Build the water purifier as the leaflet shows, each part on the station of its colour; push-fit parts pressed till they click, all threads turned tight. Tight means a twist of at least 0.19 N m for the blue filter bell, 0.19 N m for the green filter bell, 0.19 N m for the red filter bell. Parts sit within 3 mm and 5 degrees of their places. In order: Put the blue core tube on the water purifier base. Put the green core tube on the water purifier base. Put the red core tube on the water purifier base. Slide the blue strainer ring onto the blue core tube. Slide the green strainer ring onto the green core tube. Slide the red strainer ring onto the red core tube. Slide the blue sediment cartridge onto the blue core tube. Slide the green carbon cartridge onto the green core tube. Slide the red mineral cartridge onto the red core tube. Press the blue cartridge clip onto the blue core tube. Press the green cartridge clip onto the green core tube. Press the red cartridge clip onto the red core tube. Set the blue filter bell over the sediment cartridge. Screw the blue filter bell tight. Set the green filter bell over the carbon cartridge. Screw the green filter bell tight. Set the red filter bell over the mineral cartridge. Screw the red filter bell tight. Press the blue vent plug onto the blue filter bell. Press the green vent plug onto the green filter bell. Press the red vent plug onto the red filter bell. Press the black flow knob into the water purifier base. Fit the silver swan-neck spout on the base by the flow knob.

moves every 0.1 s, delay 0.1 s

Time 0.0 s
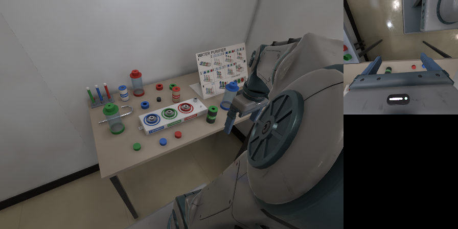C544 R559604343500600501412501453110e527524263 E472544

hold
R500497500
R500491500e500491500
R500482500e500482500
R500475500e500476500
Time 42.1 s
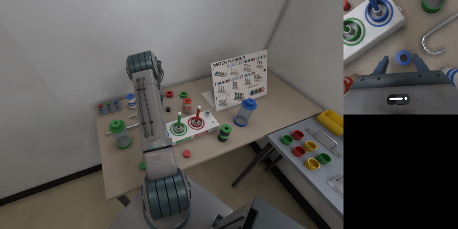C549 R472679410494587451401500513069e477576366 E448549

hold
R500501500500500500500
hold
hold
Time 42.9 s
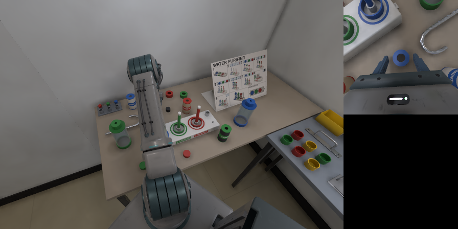C549 R471683410493587451401500514069e476580368 E448549

R500513499
R500508500
R500503500
hold
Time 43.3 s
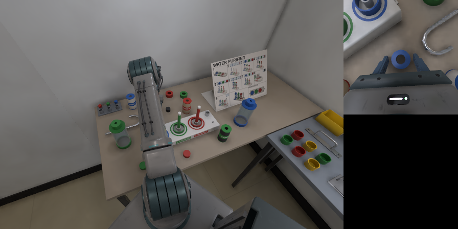C549 R471687409493587451401500514069e476582368 E448549

R500500500500500500478
hold
hold
hold
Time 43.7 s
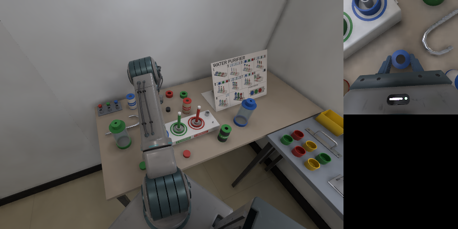C549 R471687409493587451401500514050e476583368 E448549

R500498500
R500485499
R501468498
R502453494500498500500
R504447488500495500500
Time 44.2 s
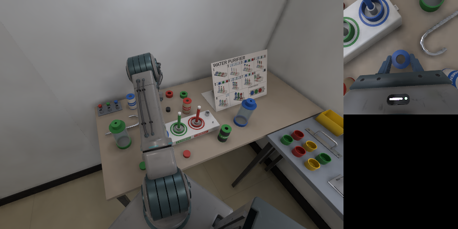C549 R471679409493587451401500514050e476578367 E448549

R506446482500490500500
R509448476500487500500
R511451469499485500500
R512454465499484499500
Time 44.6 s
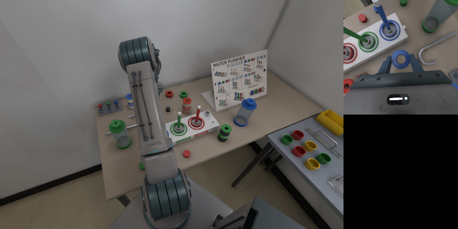C549 R474657401500587451400500499050e476561357 E448549

R513459461499483499500
R514462458499483500500
R514466458499484500500
R514471460499486500500
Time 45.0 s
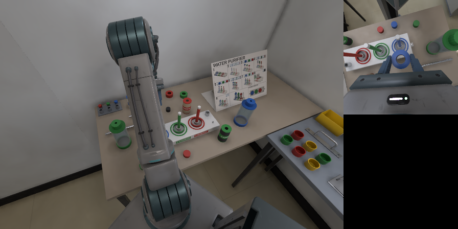C549 R479641385512587452403500476050e478544341 E448549

R511484466499490500500
R509497472500493500500
R506514482
R503529490
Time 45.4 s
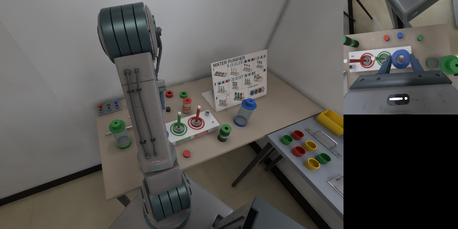C549 R484637371518587454407500463050e480534327 E448549

R501543496
R500550499
R500549500500499500500
R500543500
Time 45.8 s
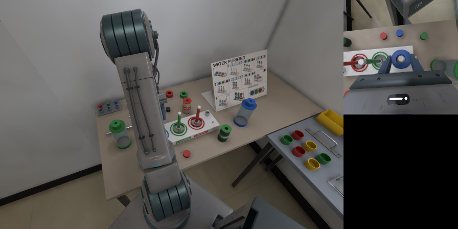C549 R484653370519587454407500463050e478538334 E448549

R500534500
R500524500
R500513500
hold
